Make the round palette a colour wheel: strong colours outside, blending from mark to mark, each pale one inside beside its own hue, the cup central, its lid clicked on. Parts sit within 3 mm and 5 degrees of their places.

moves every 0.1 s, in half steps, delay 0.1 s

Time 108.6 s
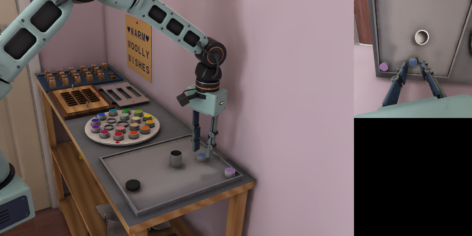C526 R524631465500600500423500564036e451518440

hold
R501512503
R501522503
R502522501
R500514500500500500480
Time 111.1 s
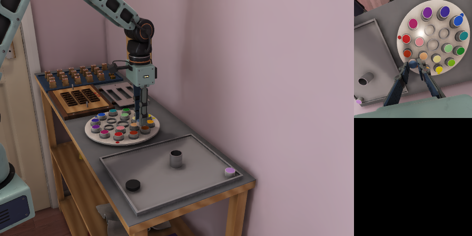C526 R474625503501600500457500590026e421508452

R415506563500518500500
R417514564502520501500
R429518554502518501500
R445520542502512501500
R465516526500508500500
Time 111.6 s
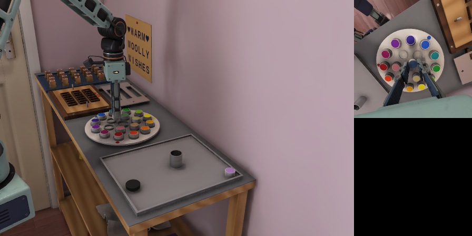C526 R452628520500600500473500596026e411510459

R482508513
R495502504
R499500502502500501500
hold
hold
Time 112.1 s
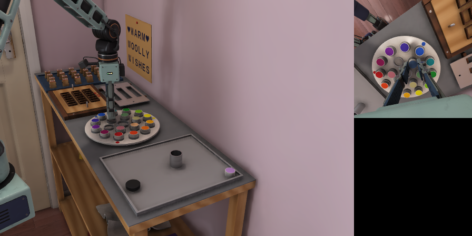C526 R448630523500600500476500597026e408511461

R501506498
R501512498
R500514500
R500512500
R500508500
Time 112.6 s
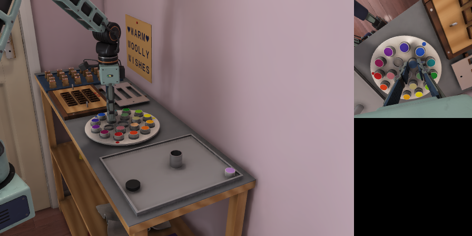C526 R448633523500600500476500597026e409512462

R500504500500500500510
hold
hold
hold
hold
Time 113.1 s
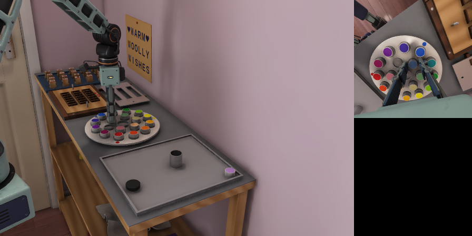C526 R448633522500600500476500597036e409513462

R500492500
R500484500
R505474496
R512472491
R530480475500498500500
R549492461500496500500e515492485
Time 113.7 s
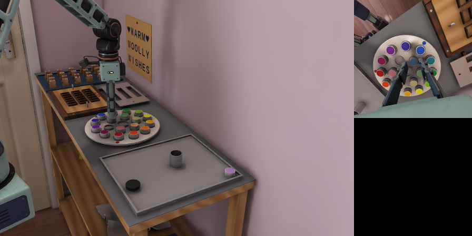C526 R449629522500600500476500597036e409511460

R566498447500494500500
R577500440500494500500
R585500433500494500500
R585500433500494500500
R584500430498494499500
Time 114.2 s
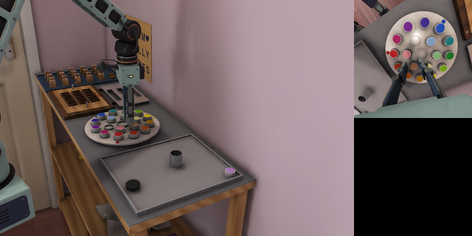C526 R468627507500600501471499596036e417508454

R583500432498494499500
R585500433500494500500
R586500431500494500500
R586500431500494500500
R582500434500494500500
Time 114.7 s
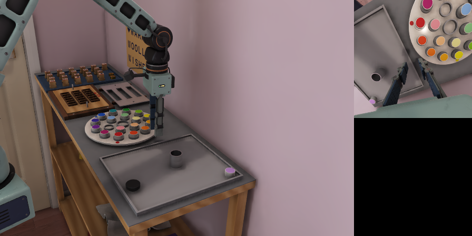C526 R491627488500600500465500594036e429509449

R585500433499494497500
R584500435499494497500
R585500433500494500500
R583500432500494500500
R586500431499494497500
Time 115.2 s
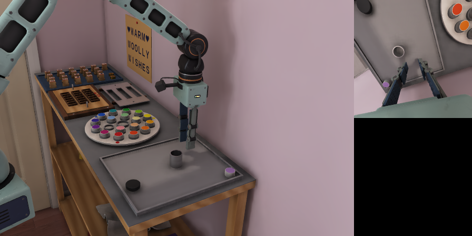C526 R514627469499600500460500591036e443513443

R582502434499494497500e551530482
R579506436500494500500e551536482
R573510442500494500500
R556514456501496498500
R535516474501498498500
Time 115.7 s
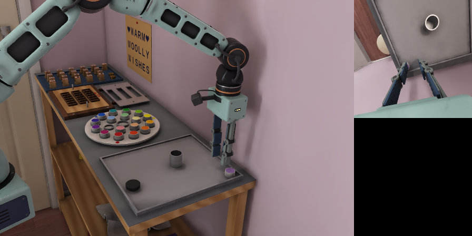C526 R537628451499600500454500589036e458523437

R517512486
R507506495
hold
hold
hold
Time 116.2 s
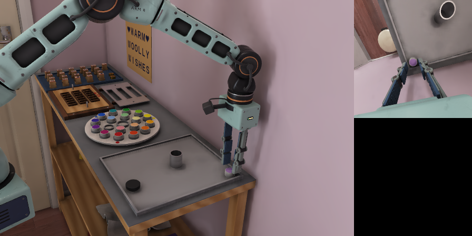C526 R542631447500600500453500588036e462526435

R497512501
R497522501
R499520502
R500512500500498500480
R500506500500496500500
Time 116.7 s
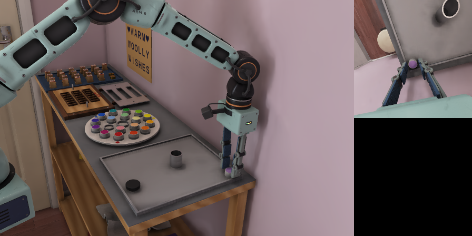C526 R541635447500600500453500588036e463527435

R500502500500496500500
hold
R502500501500498500500
R500492500
R496482503
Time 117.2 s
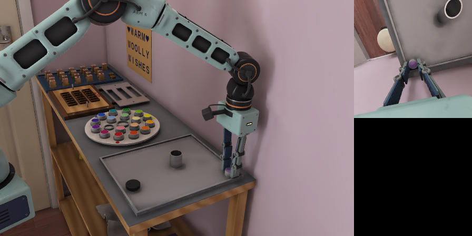C526 R542635447500600500451500587026e463528435

R485460510
R471446520
R447448535
R428462547
R417480555
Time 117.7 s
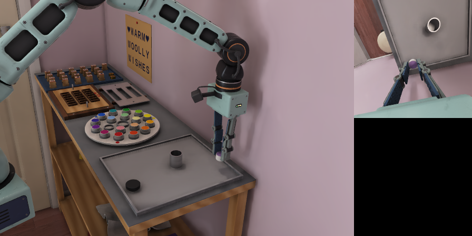C526 R533624453500600500451500587026e456520436

R413494559
R413500559
R410500560
R411500558
R411500558
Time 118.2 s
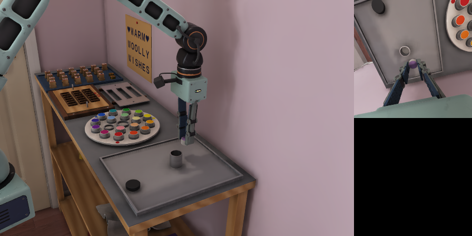C526 R509622469500600500451500587026e440509440

R413500559
R412500561
R409500562
R411500558e450490516
R413500559500500500500e452492517
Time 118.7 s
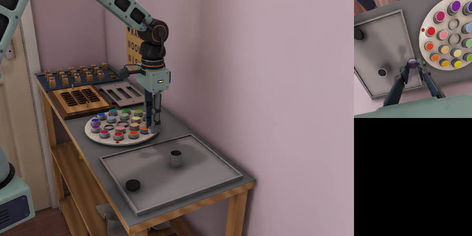C526 R484622486500600500451500587026e426504442

R413500559
R413500557
R413502559
R416512557
R423522553
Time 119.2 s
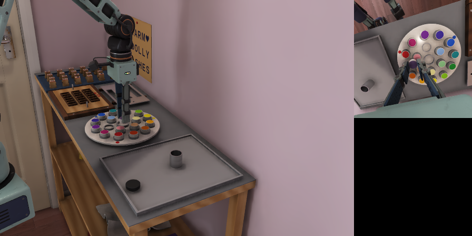C526 R460623502500600500451500587026e414502446

R442530539
R460532526
R482524513
R495514504
hold
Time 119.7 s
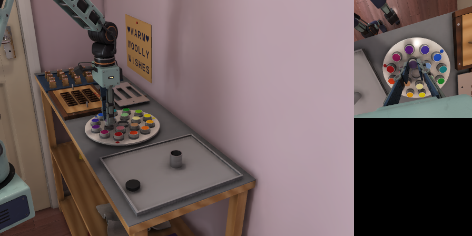C526 R448630510500600500451500587026e410505452

hold
hold
R501504498
R501508498
R498512499
R500512500
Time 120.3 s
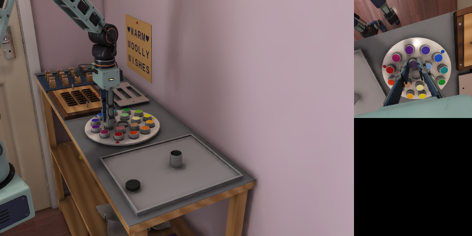C526 R448631510500600500451500587026e410505453

R500508500
R500504500498500499510
hold
R500502500500500500500
hold
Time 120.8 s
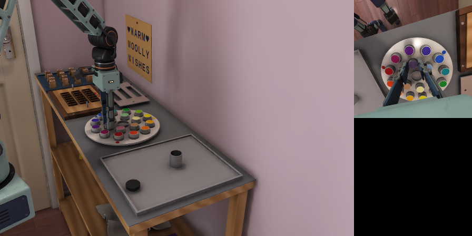C526 R448633510500600500451500587036e410506454

R500498500
R500490500
R501482498
R505464496
R509450491500500500508
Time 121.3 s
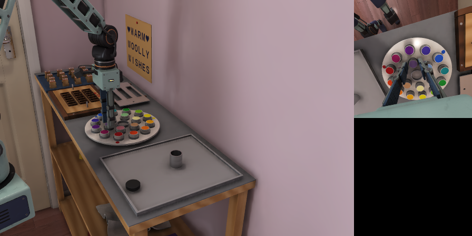C526 R448631510500600500451500587036e410506453

R524456477
R541474463
R558490450
R568496439
R573500435
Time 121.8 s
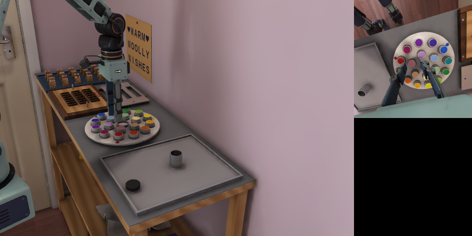C526 R457622502500600500451500587044e412501446

R573500435
R573500435
R573500435
R573500435
R573500435
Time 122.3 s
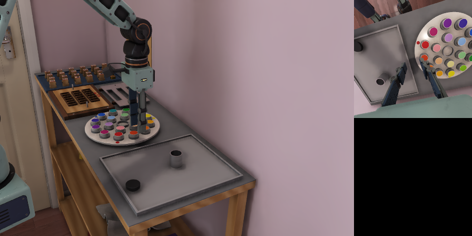C526 R477622484500600500451500587044e420501440

R573500435
R573502435
R569504437
R564508442
R548510458e527514501
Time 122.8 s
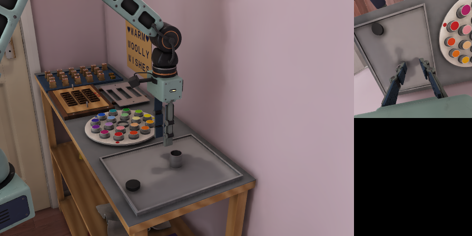C526 R497622466500600500451500587044e431503436

R530512475
R513510489
R506506494
hold
hold
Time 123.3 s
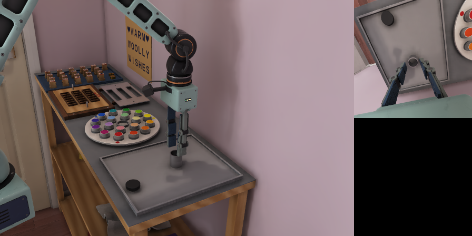C526 R504625459500600500451500587044e435505436

R500510500
R500520500
R499522502
R499520502
R498518499
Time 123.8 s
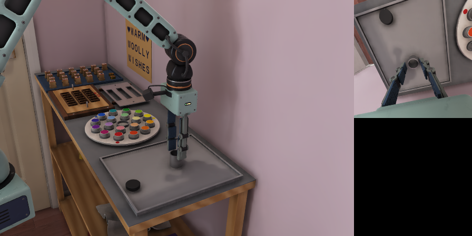C526 R504628459500600500451501587044e437506437

R500512500502500501480
R502504501502498501500
R500500500500494500500
hold
hold
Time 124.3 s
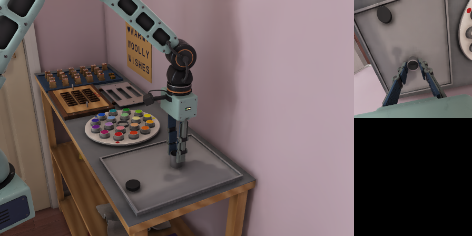C526 R504631459500600500449500586035e438507438

R500492500
R498482504
R491462513
R478448527
R463454546
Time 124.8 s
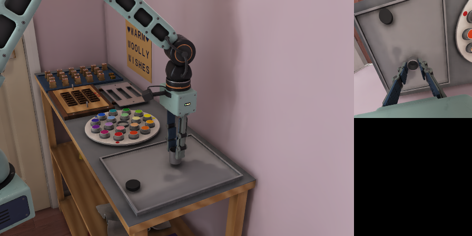C526 R503627460500600500449500586034e436505437

R449472563
R441488573
R439494578
R438498580
R438500580
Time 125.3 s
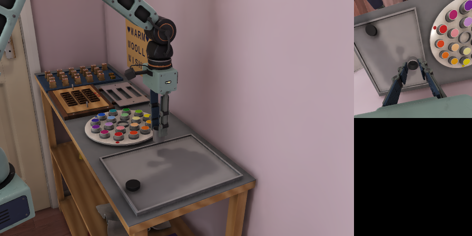C526 R490620477500600500449500586034e426502439

R435502581
R436500579
R439500578
R441502577
R441510575e474516538
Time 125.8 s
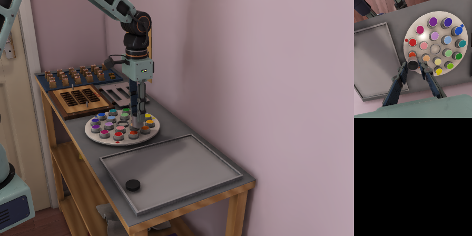C526 R472620499500600500449500586034e419504446

R444516568
R457522554
R474524534
R489518517
R495510504
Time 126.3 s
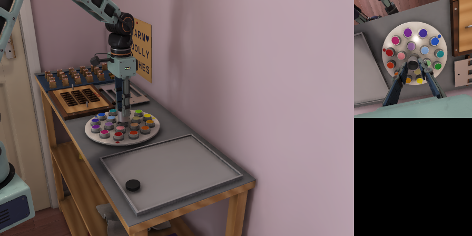C526 R460624515500600500449500586034e414508456

hold
hold
hold
R502504501
R502510501
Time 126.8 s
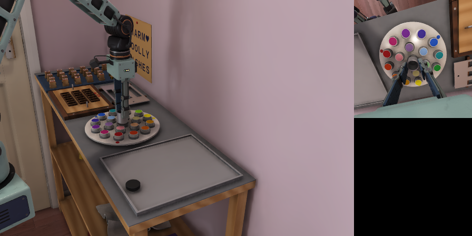C526 R459626516500600500449500586034e415509456

R500514500
R500514500
R501512498
R501508498498500499510
R500502500500500500509
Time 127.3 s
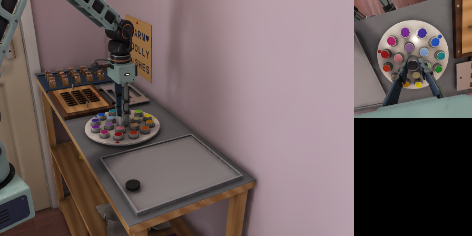C526 R459629516500600500449500586035e415510457

R500500500500500500500
R500500500
R500498500
R500492500
R500480500
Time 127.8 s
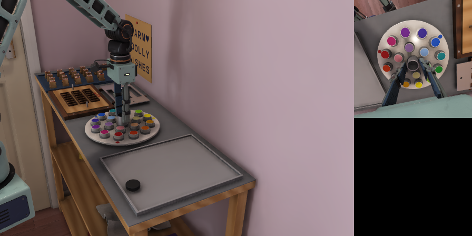C526 R459629516500600500449500586044e415510458

R500468500
R500462496500500500503
R503472486
R506488469
R512498445
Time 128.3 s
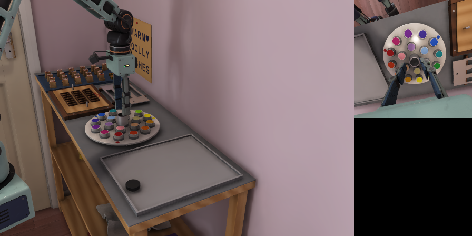C526 R459621514500600500449500586047e414507454

R516500422
R518500409
R518500405
R520500406
R521500404
